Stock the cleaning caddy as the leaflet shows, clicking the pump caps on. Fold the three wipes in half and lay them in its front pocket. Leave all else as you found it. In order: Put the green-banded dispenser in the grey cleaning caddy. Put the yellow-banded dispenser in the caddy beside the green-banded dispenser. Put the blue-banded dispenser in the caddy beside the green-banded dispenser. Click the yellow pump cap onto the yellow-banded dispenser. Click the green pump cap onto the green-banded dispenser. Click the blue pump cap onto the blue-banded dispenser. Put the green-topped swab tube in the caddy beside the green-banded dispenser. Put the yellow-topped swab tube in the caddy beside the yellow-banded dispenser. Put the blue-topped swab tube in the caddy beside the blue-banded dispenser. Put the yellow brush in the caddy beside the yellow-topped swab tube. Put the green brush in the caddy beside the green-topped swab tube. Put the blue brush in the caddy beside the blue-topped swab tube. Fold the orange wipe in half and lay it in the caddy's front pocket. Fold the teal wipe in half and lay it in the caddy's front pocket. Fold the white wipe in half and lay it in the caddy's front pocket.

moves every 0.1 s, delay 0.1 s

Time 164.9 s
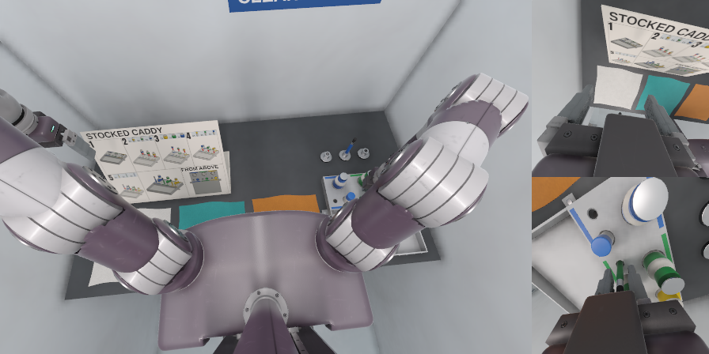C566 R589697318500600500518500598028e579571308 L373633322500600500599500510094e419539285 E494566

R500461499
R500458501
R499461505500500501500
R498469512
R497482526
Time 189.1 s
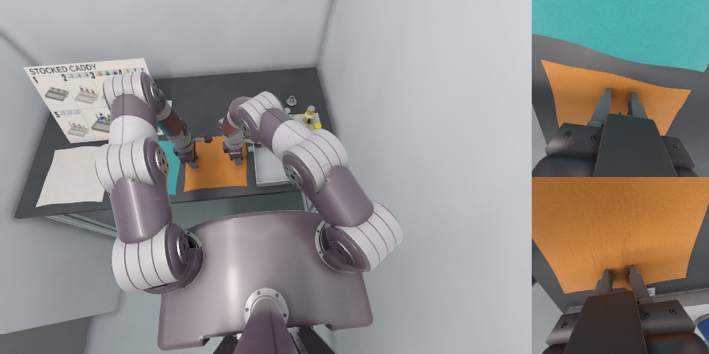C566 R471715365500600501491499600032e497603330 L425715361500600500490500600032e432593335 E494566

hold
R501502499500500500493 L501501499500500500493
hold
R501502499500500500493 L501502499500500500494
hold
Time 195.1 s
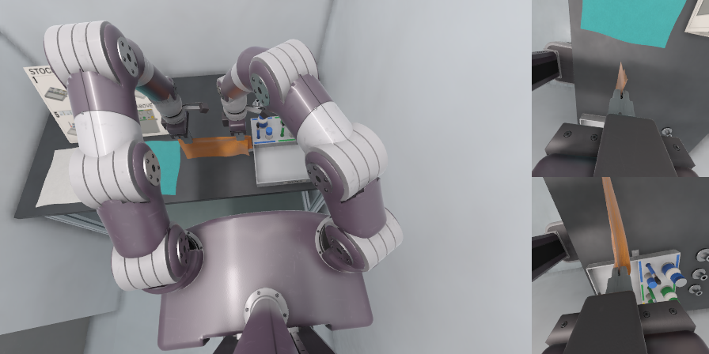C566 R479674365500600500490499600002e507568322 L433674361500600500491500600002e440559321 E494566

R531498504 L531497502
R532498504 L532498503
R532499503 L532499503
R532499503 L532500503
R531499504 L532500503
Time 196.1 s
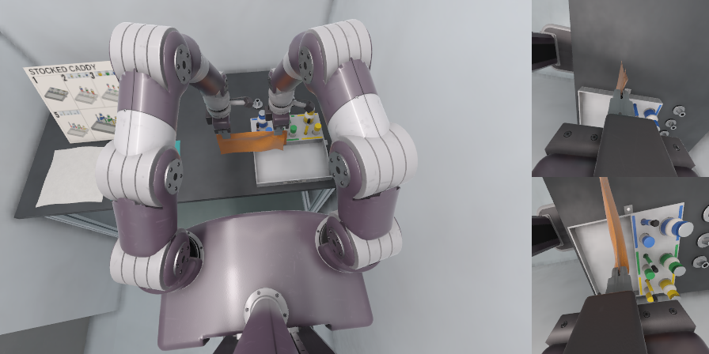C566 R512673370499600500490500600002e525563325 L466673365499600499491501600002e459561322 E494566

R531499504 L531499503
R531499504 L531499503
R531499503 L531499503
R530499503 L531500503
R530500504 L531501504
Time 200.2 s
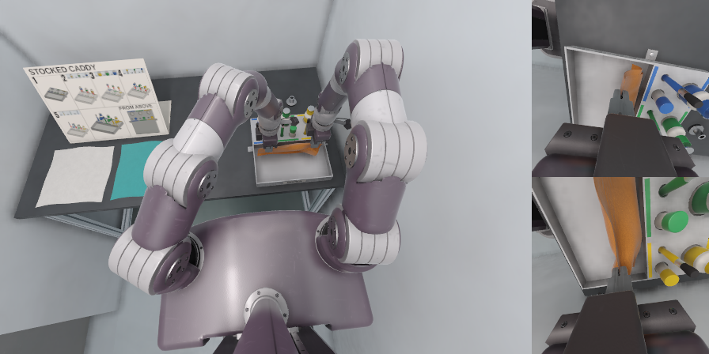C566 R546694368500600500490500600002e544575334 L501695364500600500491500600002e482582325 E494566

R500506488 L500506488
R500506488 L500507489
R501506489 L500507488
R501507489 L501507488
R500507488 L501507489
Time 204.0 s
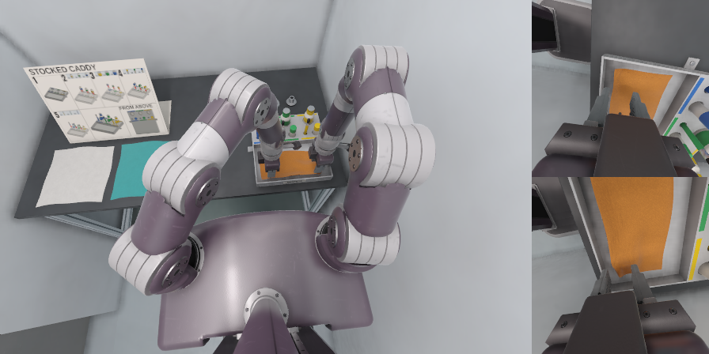C566 R548700351500600500490500600038e546575331 L503700346500600500491500600038e487579320 E494566

R499481507 L499481507
R499483506500500500504 L499483506500500500504
R499486504 L499486505
R498488504 L499488503
R499491503 L499491502
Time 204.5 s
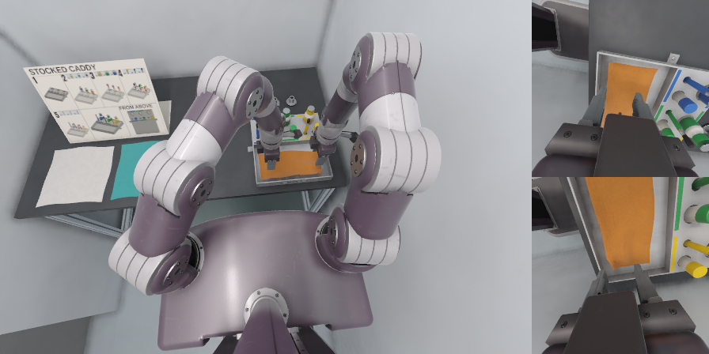C566 R548691354500600500490500600048e546568328 L502691350500600500491500600048e484573319 E494566

R499493502 L499494501
L499496501
L499498500
hold
hold
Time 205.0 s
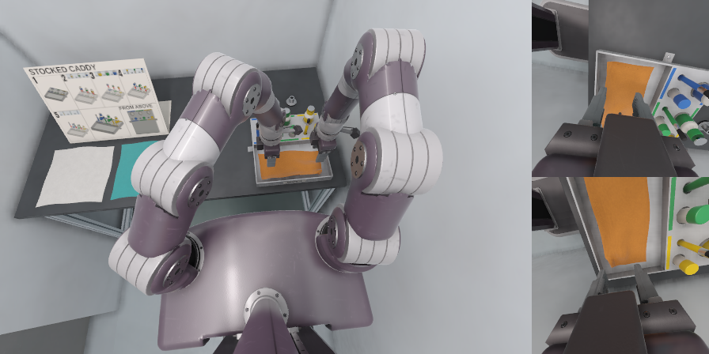C566 R547688356500600500490500600048e545566327 L502688351500600500491500600048e484571319 E494566

R499499498500503500500 L499500498500503500500
R499499498500506500500 L499500498500506500500
R500500497500509500500 L499500497500509500500
R500501496500512500500 L499501497500511500500
R499501496500514500500 L498501496500514500500
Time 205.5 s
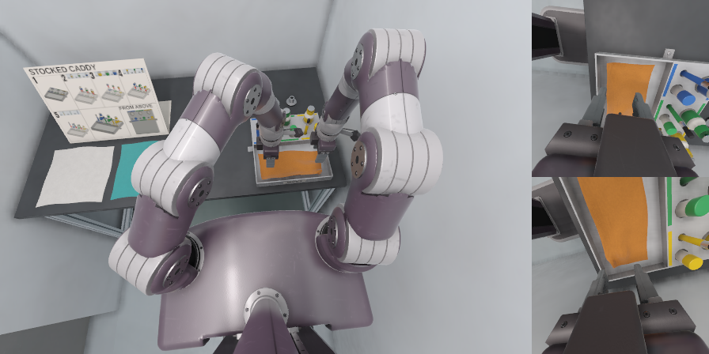C566 R548688355499600500501500600048e545566327 L502688351500600500501500600048e484571319 E494566

R499501496500516499497 L498501496500516500497
R499501496500517499500 L499501496500516500500
R499501496500516500500 L499502496500516500500
R499501496500516500500 L498502496500517500500
R500501496500517500497 L498501495500517499497
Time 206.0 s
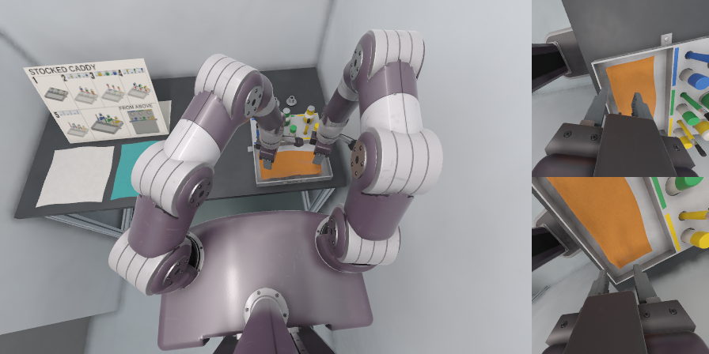C566 R547689353500600500531500595045e545567327 L502690349499600500531501595045e484572318 E494566

R500501495500516500500 L499501495500516499500
R499501495500516500500 L498502496500516500500
R499502496500517500500 L498502496500517500500
R499502496500517500497 L499501496500517500497
R499501496500516500500 L499501496500516500500
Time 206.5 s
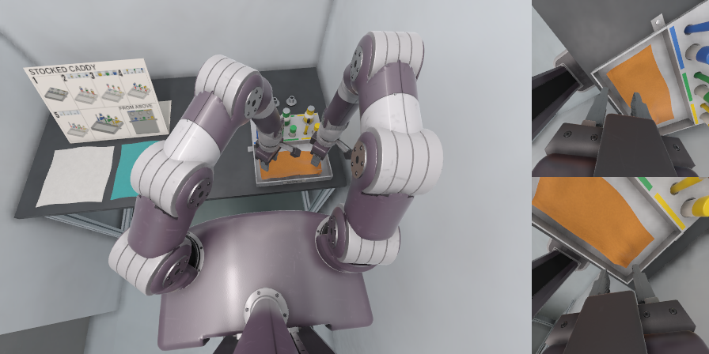C566 R548691352500600500560500580039e546567327 L501691347500600500560500580039e484572318 E494566

R499501496500516499500 L499501495500516500500
R500501496500516499500 L499501495500516500500
R499501495500516500497 L498501496500516500497
R499501495500517500500 L498502496500517500500
R499501496500517500500 L499502496500517500500
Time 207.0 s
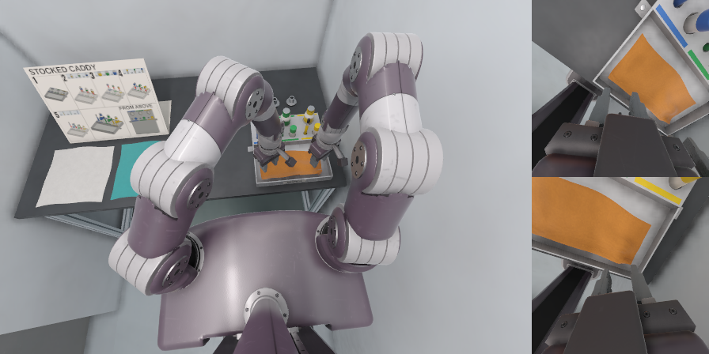C566 R547692350500600500580500560036e545568328 L501692346499600500580501560036e485572318 E494566

R500501496500516500500 L499501496500516499500
R500502496500516500500 L498502496500516499500
R499505496500516500500 L498505495500516500500
R499510495500516500497 L499510495500516500497
R500519495500515500500e500506502 L500519495501515500500e507514508
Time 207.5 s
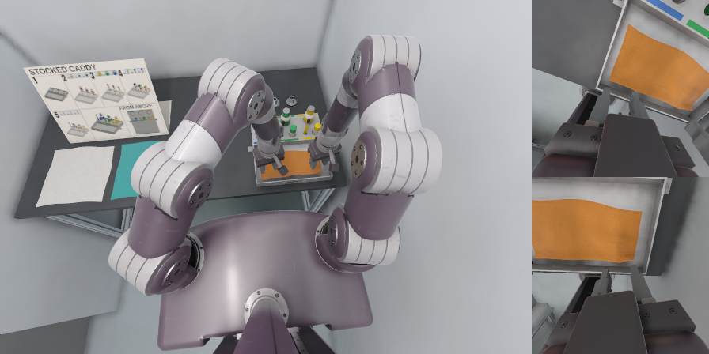C566 R548694348500600500596500529036e546569328 L501694344500600500596500529036e485573318 E494566

R500526494500513500500e501523511 L499526494500513500500e506509505
R500524495500510500500 L499524495500510500500e506520507
R499517496500507500500 L499518497500507500500
R499507498 L500508498
hold
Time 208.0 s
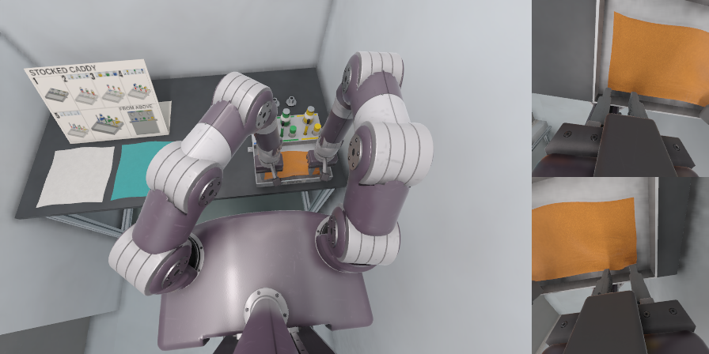C566 R548706346500600499600501509033e546580332 L501707341499600499600501509033e488583321 E494566

R499499498501500499500
hold
R499499499500500500500
hold
L499499499
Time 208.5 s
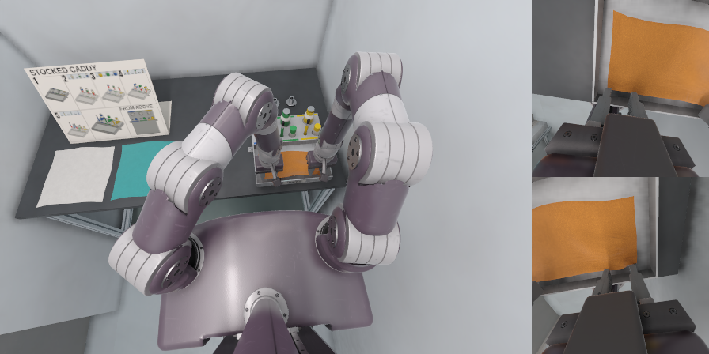C566 R548706346500600500600500509033e546580333 L501707342500600500600500510033e489583321 E494566

hold
hold
R500501500 L499501499
R499504500 L500504500
R499507500 L500507500
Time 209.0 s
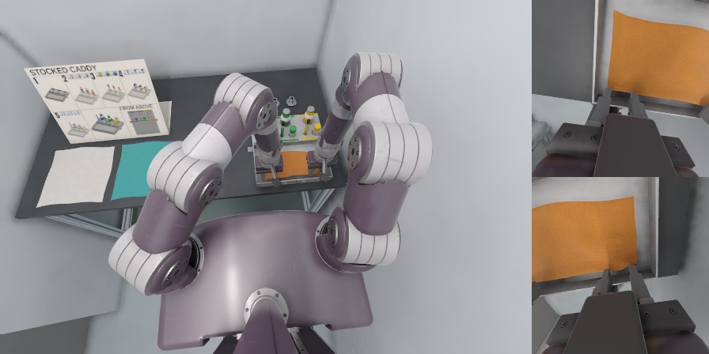C566 R548707346500600500600500509033e546580333 L501707342500600500600500510033e489583321 E494566

R499509500 L500509500
R499510500 L500510500
R498509501 L501509500
R498507500e499509499 L500507500e501505501
R499504500e500506498 L500505500
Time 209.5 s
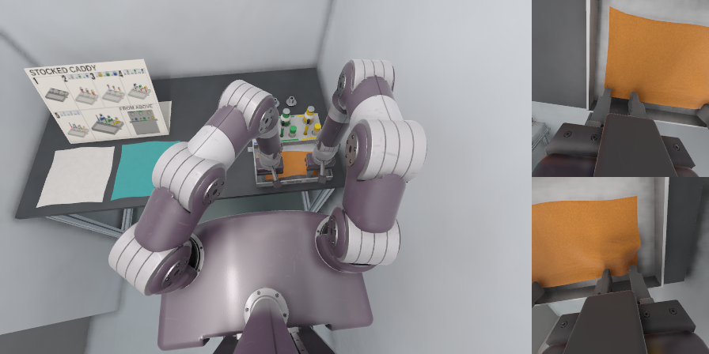C566 R547712346500600500600500509033e546586335 L501712342500600500600500510033e489588322 E494566

Re500503498
R500500499
hold
L499499499
R499499499
L499500499
R499500499 L499501499
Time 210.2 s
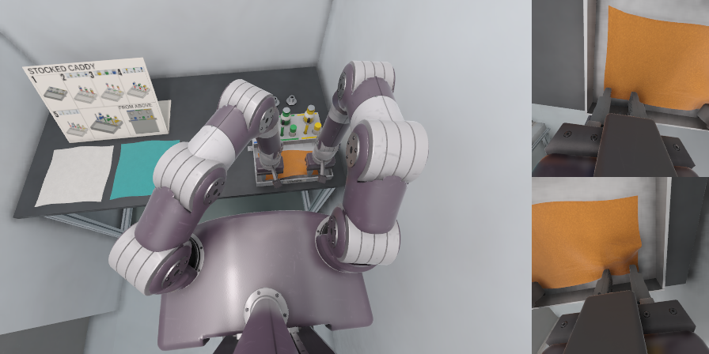C566 R547712347500600500600500509033e546586334 L502712342500600500600500510033e490588323 E494566

R499501499 L499502499
R499502499 L500502499
hold
L499502499
hold
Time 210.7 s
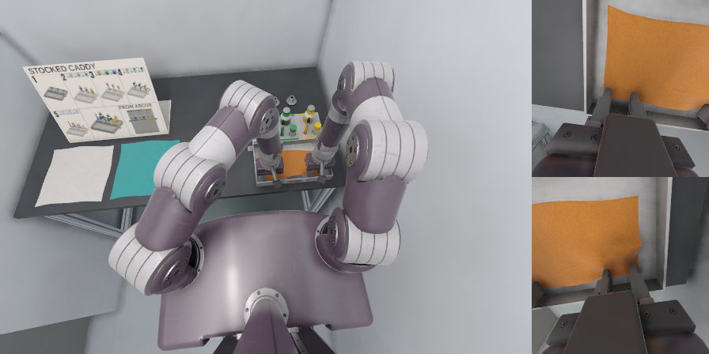C566 R547712347500600500600500509033e546586335 L502712343500600500600500510033e490589323 E494566

hold
hold
hold
R499502499500500500496 L500502499500500500496
R498501499 L501502499
R497501498499500500495 L502502499500500500495
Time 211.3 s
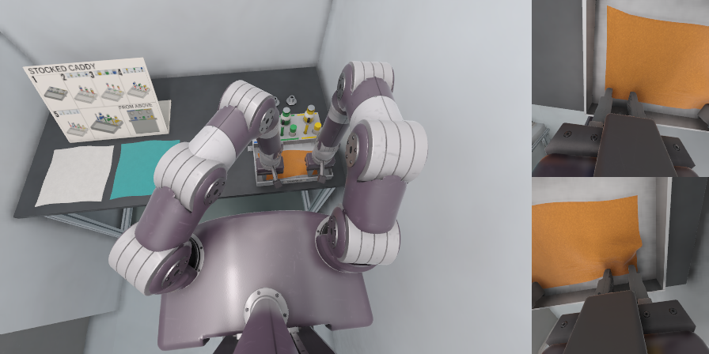C566 R547712347500600501600500509030e546586335 L502712343499600500600501510029e490589323 E494566

R496501498 L502501499
R496502498500500500495 L502502499500500499495
R496502498 L503502499
R496501498500500500494 L503502499500500500494
R496501498 L503501499
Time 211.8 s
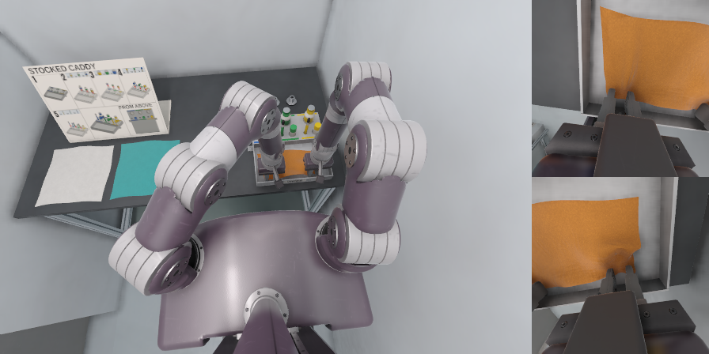C566 R546712347500600501600500509015e545586335 L503712343500600501600500510015e491589323 E494566

R495502498499500500493 L503502499499500500492
R494502498499500500493 L505502499499500500493
R494502498 L504502499500500499495
L502502499
R498501498
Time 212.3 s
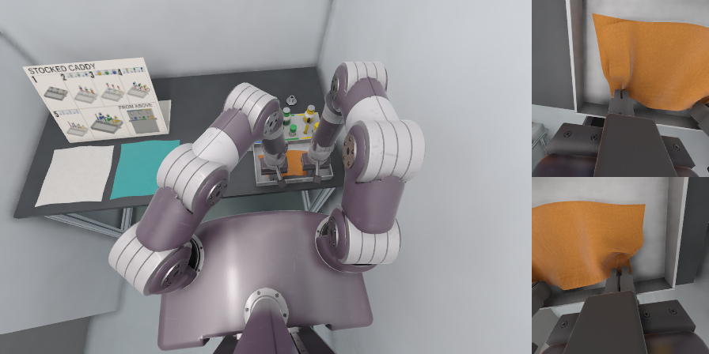C566 R544712347500600500600500509007e543586335 L505712343500600500600500510001e492590322 E494566

hold
R499502498500500500495
hold
hold
hold
hold
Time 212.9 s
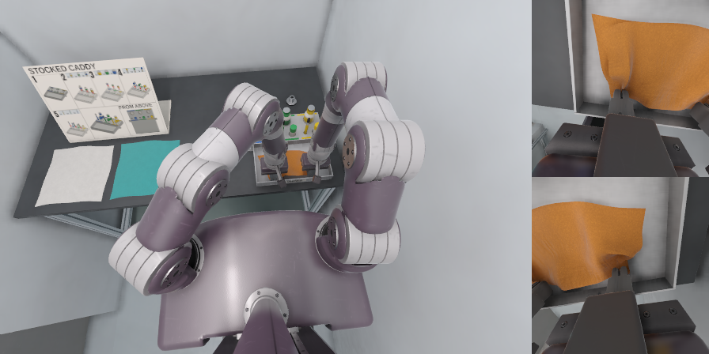C566 R543712347500600501600500509002e543586334 L506712343500600500600500510001e492590322 E494566

R499498500 L499498500
R499493501 L499493502
R499487504 L499487505
R498482507 L498482506
R497478510 L498478510
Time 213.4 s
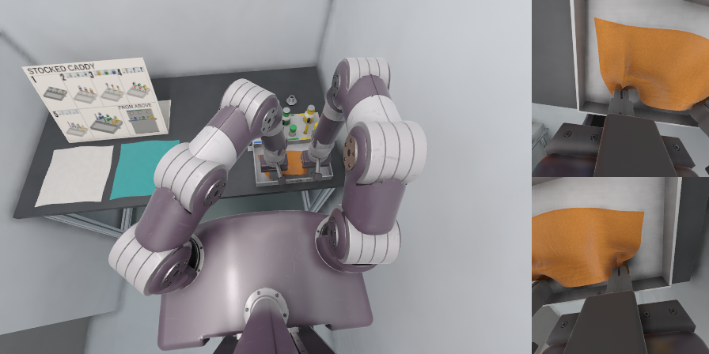C566 R543708348500600500600500509002e542583333 L505709344500600500600500510001e491587322 E494566

R497476513 L498476514
R498475515 L498475516
R498475516 L498476516
R498476517 L498476517
R497477518 L498476517
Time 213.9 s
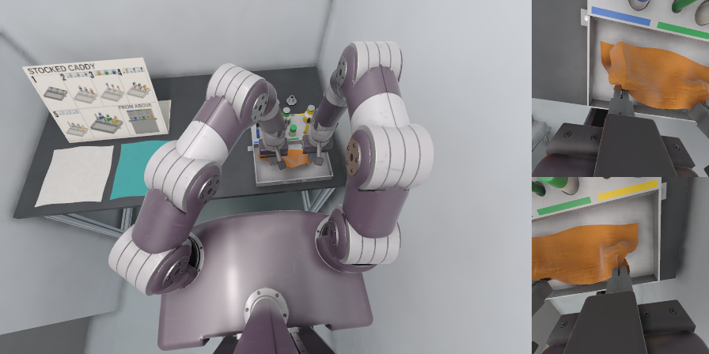C566 R542695356500600500600500509002e542574330 L505696353500600500600500510001e486579322 E494566

R497477518 L497477518
R497477517 L497477518
R497477519 L497478518
R497478519 L498478519
R497482516 L498481517
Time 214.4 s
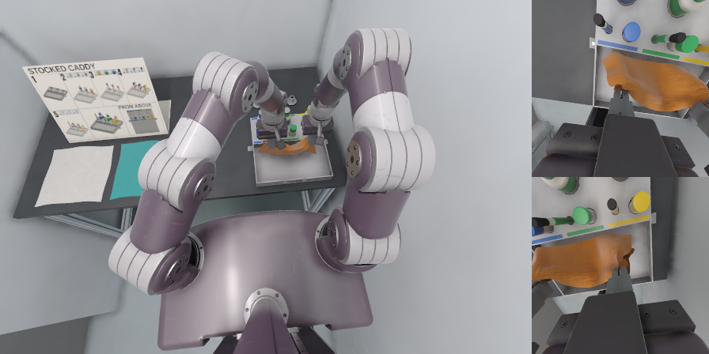C566 R541683367500600500600500509002e541567329 L503683363500600500600500510001e482574322 E494566

R498485513 L498485514
R498488510 L498489510
R498492506 L499492506
R499496503 L499495502
L499498500
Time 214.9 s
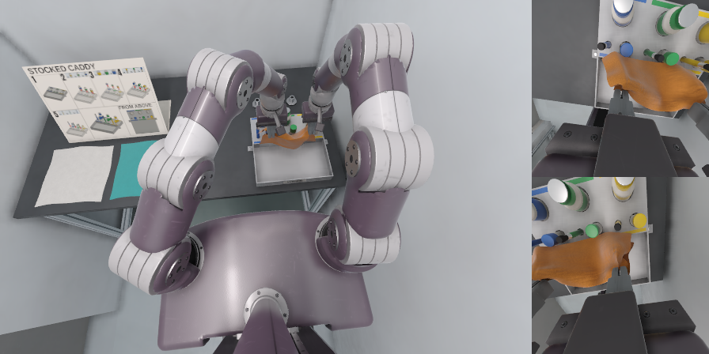C566 R541677373500600500600500509002e541565329 L503677370500600500600500510001e480573323 E494566

hold
hold
hold
hold
hold
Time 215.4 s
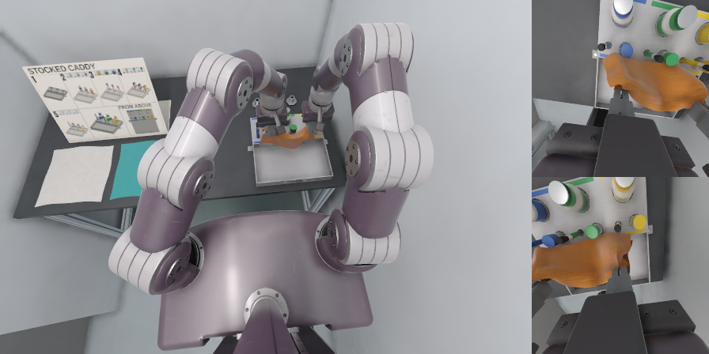C566 R541677373500600500600500509002e541565329 L503677370500600500600500510001e480573323 E494566

hold
hold
hold
hold
hold
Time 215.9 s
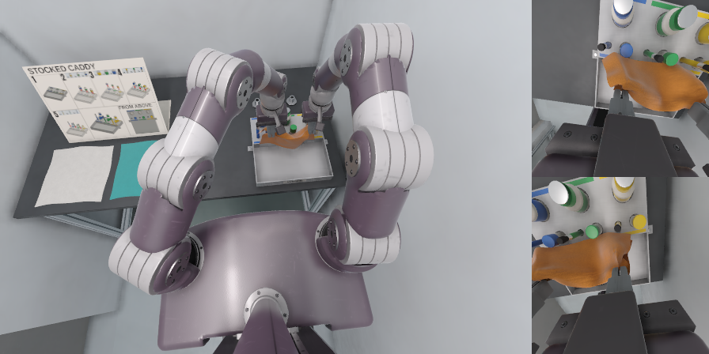C566 R541677373500600500600500509002e541565329 L503677370500600500600500510001e480573323 E494566

R499501497 L499501498
R499504496 L499504496
R500507495 L500508494
R500509494 L500510493
R500510492 L500511492
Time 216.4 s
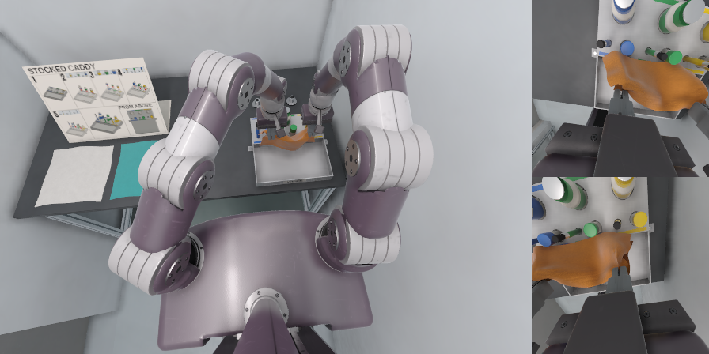C566 R541679372500600500600500509002e541566329 L503680368500600500600500510001e481573323 E494566

R500510490 L500510491
R501508488 L500508488
R501507486 L500506486
R501506485 L500506485
R501506485 L501507486
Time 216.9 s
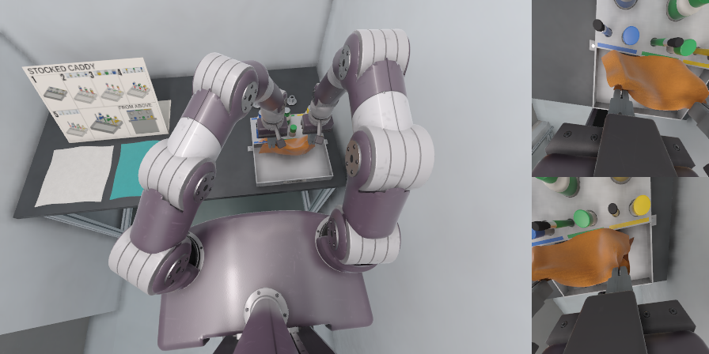C566 R542685366500600500600500509002e541568329 L504685363500600500600500510001e482574322 E494566

R501507486 L501508486
R500508487 L500508487
R500508488 L500507488
R500507488 L500506488
R500505491 L500505490
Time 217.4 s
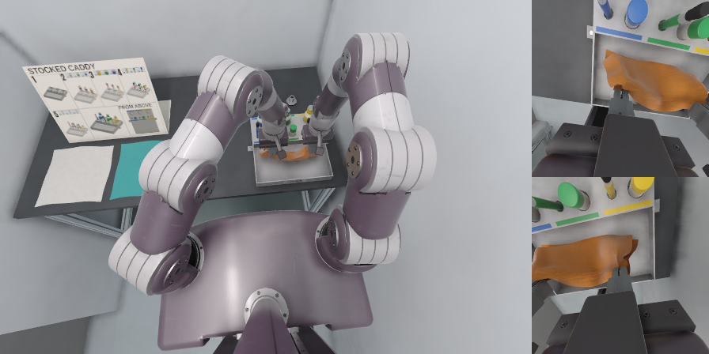C566 R542689359500600500600500509002e541569329 L504689356500600500600500510001e484575321 E494566

R500503493 L500504493
hold
hold
hold
hold
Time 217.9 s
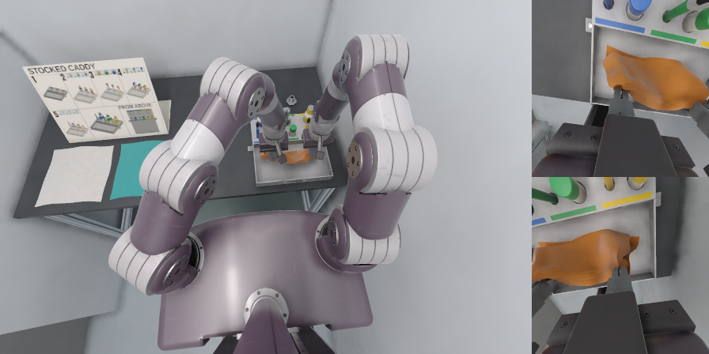C566 R542691357500600500600500509002e542569329 L505691354500600500600500510001e485575320 E494566

hold
hold
R500501497 L499501497
R500503494 L499503494
R500504492 L500504492
R500505491 L500505490
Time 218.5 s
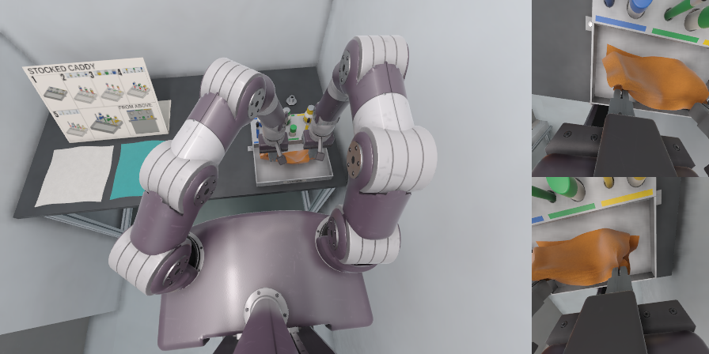C566 R542692356500600500600500509002e542570329 L504692353500600500600500510001e485575320 E494566

R501507488 L500507488
R501509487 L501508487
R501509487 L500510486
R501510487 L500511488
R500511489 L500511489
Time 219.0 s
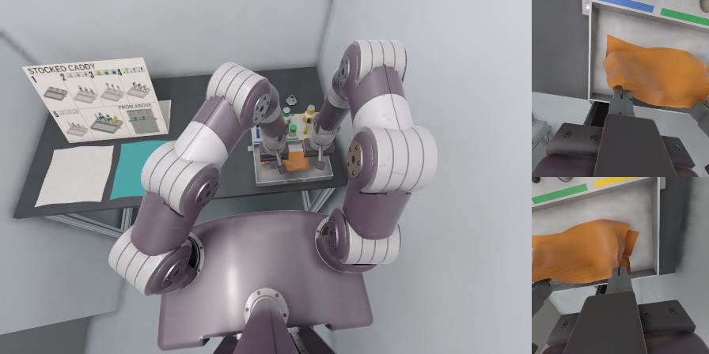C566 R543696351500600500600500509002e542572329 L505696347500600500600500510001e488577319 E494566

R500511490 L500511489
R500512490 L500512491
R500513492 L500513492
R500514495 L500514494
R500514497 L500514497
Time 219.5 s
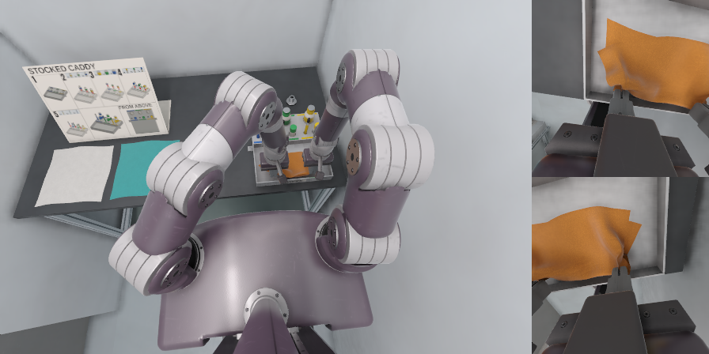C566 R544703346500600500600500509002e543578331 L505704342500600500600500510001e490581320 E494566

R499513498 L500513498
R499511498 L499511498
R499508498 L499508498
R499505498 L499506498
hold
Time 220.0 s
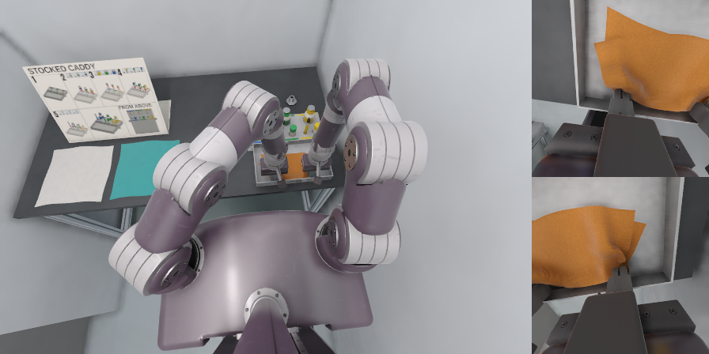C566 R544711345500600500600500509002e543584333 L505711341500600500600500510001e492587321 E494566

R500501498
hold
hold
R499499499
R499500499 L499500499
L499501499
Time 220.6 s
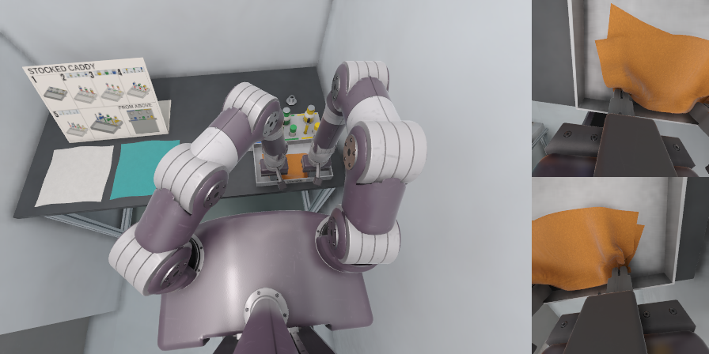C566 R544711345500600500600500509002e543585333 L505711341500600500600500510001e492588321 E494566

hold
R500500499500500500512 L499501499500500500512
R501500499 L498501499
R503499500500500500507 L496500499500500500507
R504499500 L495499499
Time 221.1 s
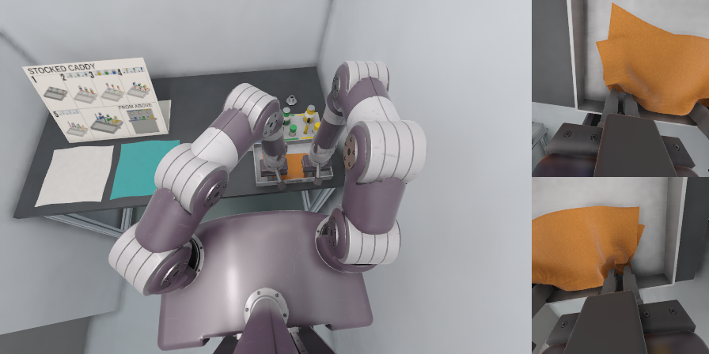C566 R544712345500600500600500509014e543585334 L505712341500600500600500510013e492589321 E494566

R504499500500500500505 L494499499500500500505
R503499500 L495499499
R502500500500500500505 L496500499500500500505
R502500499 L496501499
R502500499500500500505 L496501499500500500505
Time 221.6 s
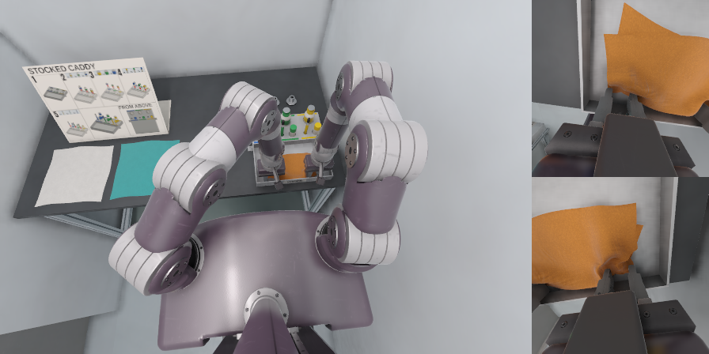C566 R546712345500600500600500509029e545585334 L503712341500600500600500510029e490589322 E494566

R502501500 L497501498
R502500500 L497501498
R502500499 L497501499
R502501499 L497501499
hold
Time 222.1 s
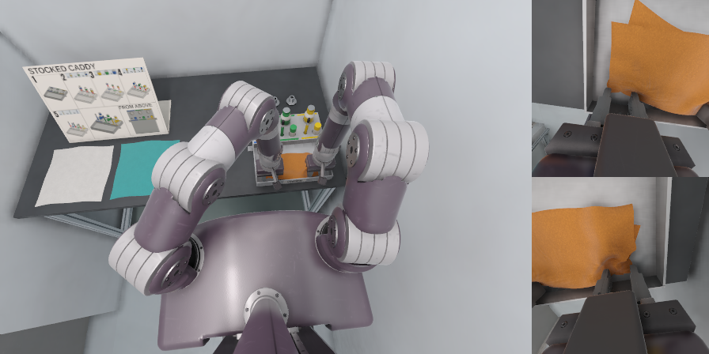C566 R548712345500600500600500509035e546586334 L502712341500600500600500510034e490589322 E494566

L498501498500500500503
hold
hold
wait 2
R499495499 L499495499
R499488500 L499488499
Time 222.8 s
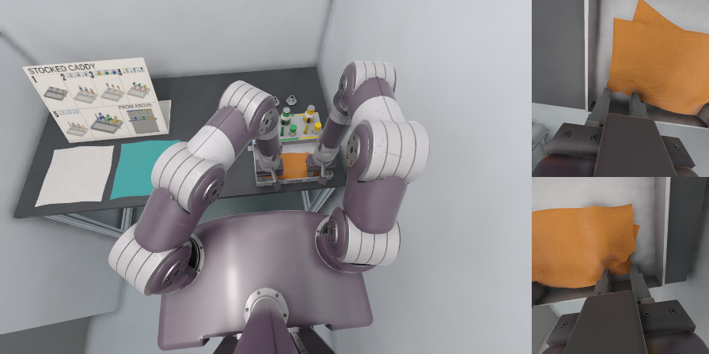C566 R548712345500600500600500509035e547586334 L501712341500600500600500510036e490588322 E494566

R499480501 L499480500500500500497
R499474502500500500505e499479488 L499475502500500500503e498489499
R498471507 L499472507e494478497
R497471513500500500510 L498470513500500500504
R497472518 L497471519
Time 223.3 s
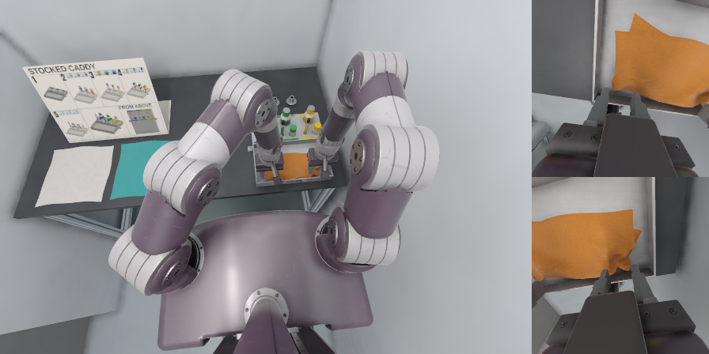C566 R548702347500600500600500509039e546576330 L501702343500600500600500510040e487580320 E494566

R497473521500500500504 L497473521500500500504
R497475520 L497475520
R497478517 L498478517
R498483513 L498483513
R499488509 L498488509
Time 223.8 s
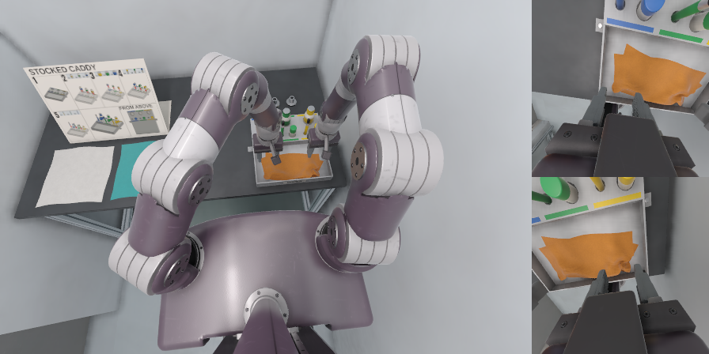C566 R547688357500600500600500509048e545568327 L500689353500600500600500509048e482572320 E494566

R499493504 L499494504
R499497501 L500497501500500500503
hold
hold
hold
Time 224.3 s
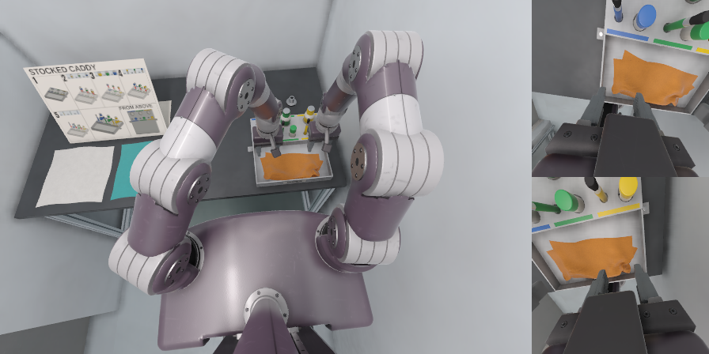C566 R546685360500600500600500509048e544566326 L500685356500600500600500510051e481571320 E494566

hold
R499501500 L499501499500497500500
R499502501 L498502499500494500497
R500503502 L498502500500490500500
R500505503500500500497 L498503500500487500500
R500506504500501500500 L498504500500485500500
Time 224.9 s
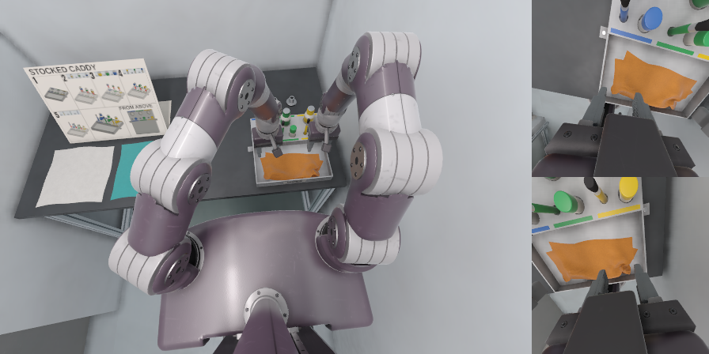C566 R547686361500600500600500509048e545568327 L500686356500600500598500519048e481571321 E494566

R500506505 L498504501501484500497
R501507505501501500500 L497504501501483500500
R501507504501501500495 L497505500500483500500
R500507504 L497505500500483500500
R500506505500501499500 L497505501500482500497
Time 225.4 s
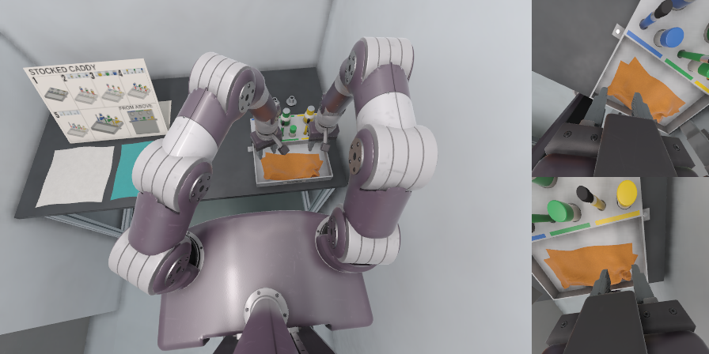C566 R547691364500600500600500507040e545572330 L499689357500600500588500548045e481574322 E494566

R500507504 L498504501500482500500
R500507504501501500496 L498504501500483500500
R500507504 L497505500501483500500
R500507504500501500500 L497505500501483500497
R500507502500501500500 L497504501500483500500
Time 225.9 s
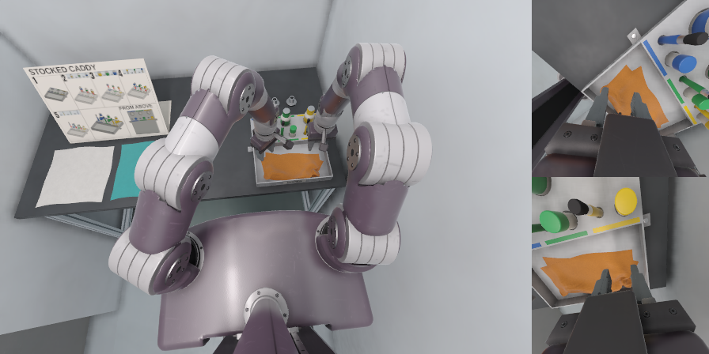C566 R548695367500600500600500506036e545576333 L498692358500600500567500574042e481576323 E494566

R500507503 L498504501500483500500
R500508502 L498504501500483500500
R500508501 L497505500500483500497
R500508501 L497506500500483500500
R500508501 L498508501501483500500
